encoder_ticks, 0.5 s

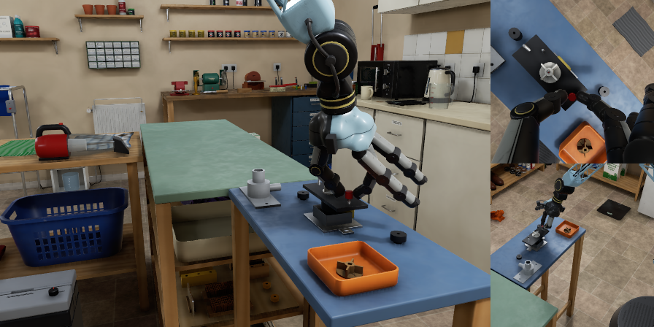R joints -21 42 -19 105 55 23 16, 803 114 958, 33 15 -93, 54 -84 5, 14, tips 0 -21 176, 30 125 157, 0 17 178, -30 119 162. Torso joints 575. Camera 283 -452 1204, 44 86 -25, 89 -46 -2
1811,2523,1829,3241,2676,2308,2230,14,0,-21,176,30,125,157,0,17,178,-30,119,162,575

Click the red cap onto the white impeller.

1810,2523,1828,3242,2677,2307,2232,0,0,0,167,30,119,162,0,-12,163,-30,120,161,575
